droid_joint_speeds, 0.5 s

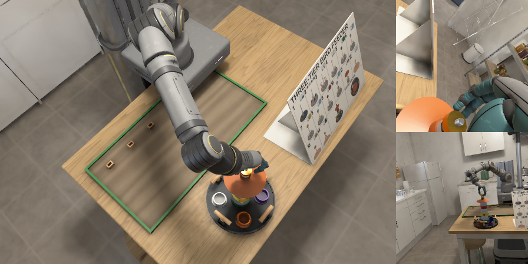R joints 54 47 32 60 15 74 -87, 527 -217 270, 0 0 -100, 61 79 0, 34, tips 13 16 104, 20 63 106, 5 62 106. Torso joints 557. Base. Camera 652 -477 1001, -35 32 -88, 76 64 -7

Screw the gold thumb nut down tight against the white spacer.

[0.00, -0.01, 0.00, 0.02, 0.01, -0.02, 0.01, 0.73, 0.000, 0.016, 0.002, 0.000, -0.012, 0.000, 0.002, -0.017, 0.000, 0.000, 0.000, 0.000, 0.000]
